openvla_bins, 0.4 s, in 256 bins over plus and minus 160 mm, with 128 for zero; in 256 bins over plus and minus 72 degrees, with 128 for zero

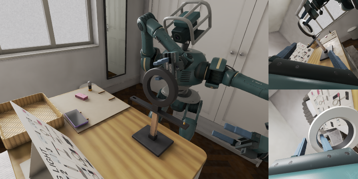R 90 -70 576, -70 30 -65, 15 95 28, 46. L 315 149 548, -87 -38 31, 13 44 89, 110. Base. Camera 1334, 4 -89 -45

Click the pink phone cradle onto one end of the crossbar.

140 122 140 128 128 128 107 128 128 128 128 128 128 255 128 128 128
